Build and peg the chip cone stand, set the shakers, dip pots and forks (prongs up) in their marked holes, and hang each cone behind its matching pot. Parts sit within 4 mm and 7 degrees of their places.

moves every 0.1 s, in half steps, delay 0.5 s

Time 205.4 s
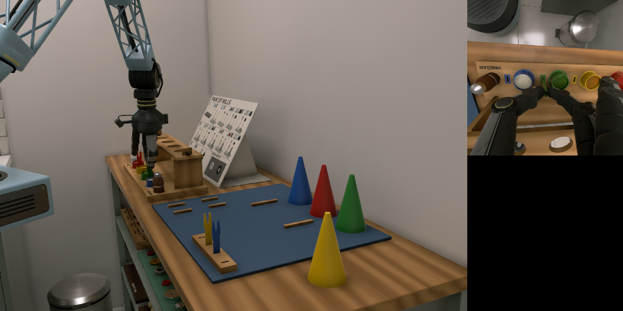C512 R429580598496599511464489592002t500487675i530608670m500512678r470594676e422429510

Ri500510492m500501501r500514489
R500496500t500498501i500507495m500502501r500511491
R500474500t500498500i500506495
R502452493i500505496r500505496
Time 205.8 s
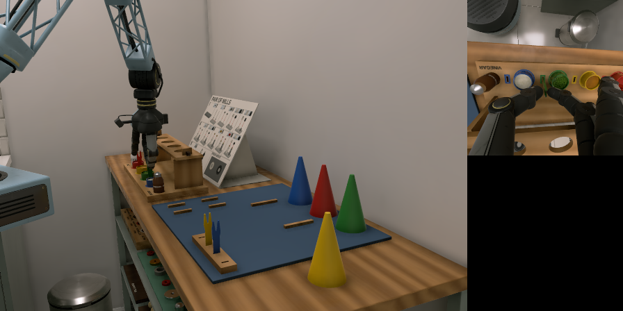C512 R429580598496599511464489592008t500483675i530610669m500515677r470603672e422429510

R516444459i500506495
R534450420
R544462391
R548476380
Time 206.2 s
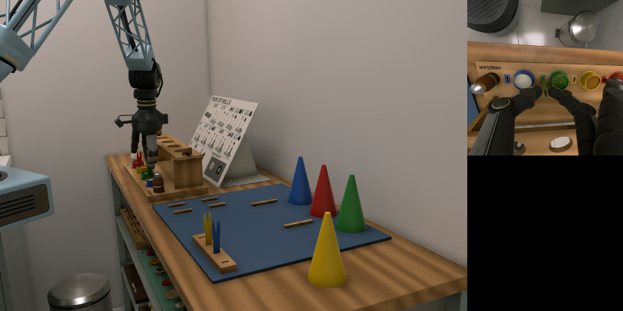C512 R429580598496599511464489592011t500482676i530617663m500516678r470620661e422429510

R547484382
R547488382
R547490382498498501500
R547494382e476478440
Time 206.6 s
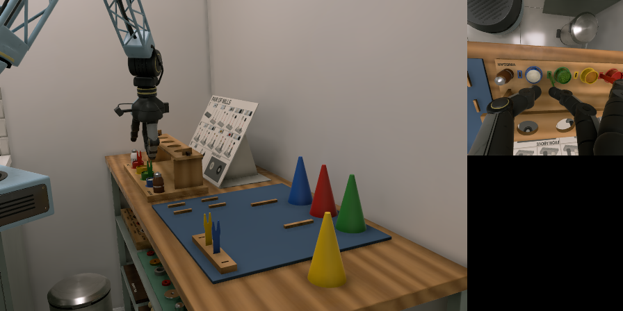C512 R434568587496599511464488592013t500480676i530624658m500517678r470625657e418420494

R548494380e470478450
R550494379
R550496376
R550500376
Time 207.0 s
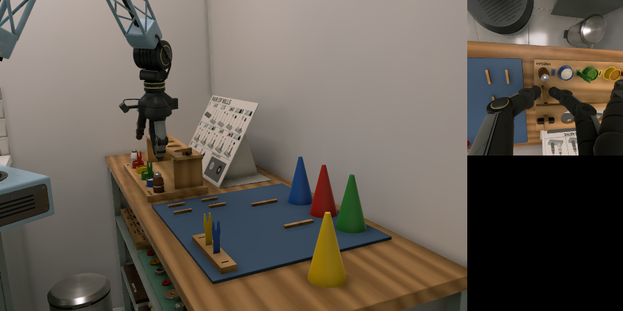C512 R444565561496599511463488592014t500480676i530625657m500517678r470625657e414413476

R549500378
R550500379
R550502376
R550504376
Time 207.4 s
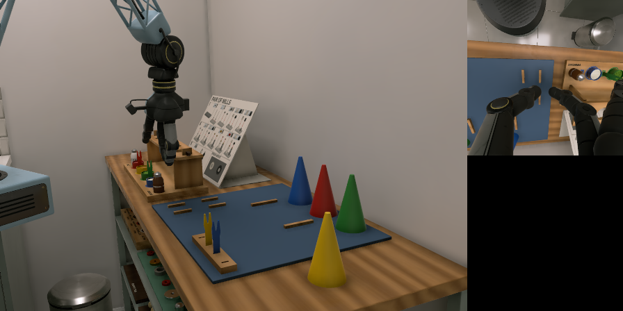C512 R455564535496599511463488592014t500480676i530625657m500517678r470625657e408409465

R550506376
R550508379
R544510394
R535512412
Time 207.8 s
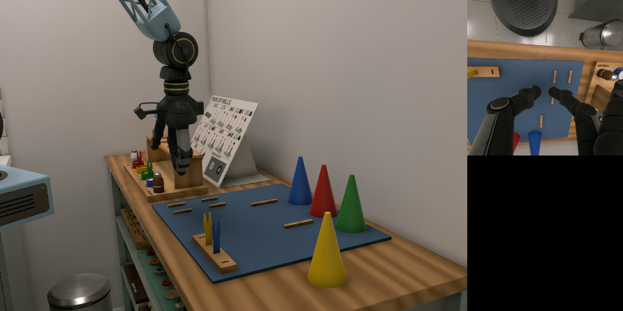C512 R465564508496599511463488592014t500480676i530625657m500517678r470625657e406408455

R526514436
R518516458
R510512480
R503506495499498498500
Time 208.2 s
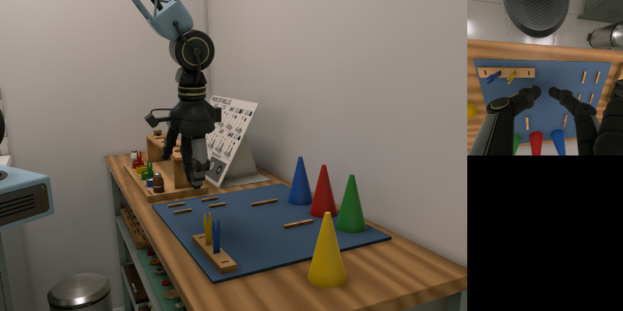C512 R476565482495599511463488592014t500480676i530625657m500517678r470625657e409409446

R500500500
hold
hold
hold
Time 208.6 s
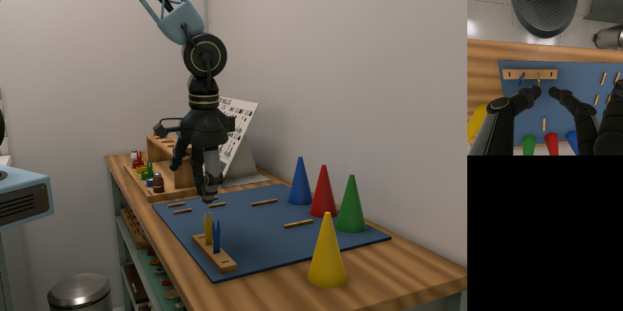C512 R481568469495599511463488592014t500480676i530625657m500517678r470625657e412411442

hold
R498500501
hold
hold
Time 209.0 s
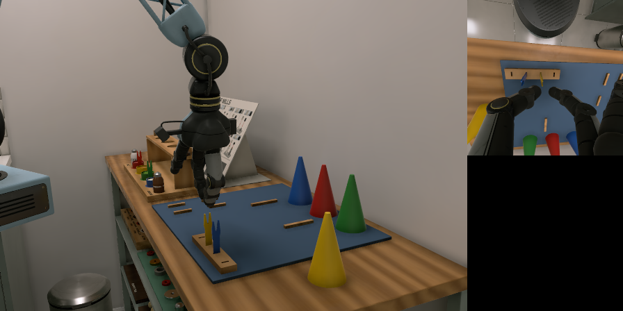C512 R481568469496599510462489592014t500480676i530625657m500517678r470625657e412411442

hold
R502522499
R503542500501500502500
R503544500
R502532499
R499526498e523514490
R500522500e520512490
R500514500
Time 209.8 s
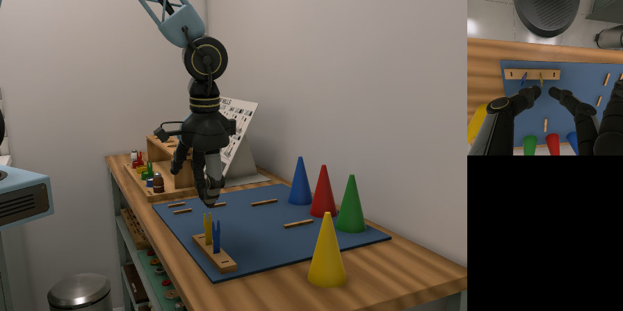C512 R481570469496599510462489592014t500480676i530625657m500517678r470625657e414411442

hold
hold
hold
hold
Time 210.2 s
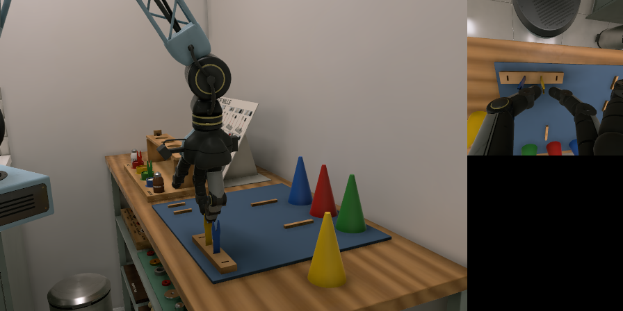C512 R481579469495599511462488592014t500480676i530625657m500517678r470625657e422416439

hold
Rt500503500m500496500
Rt500505500m500495500
Rm500495500
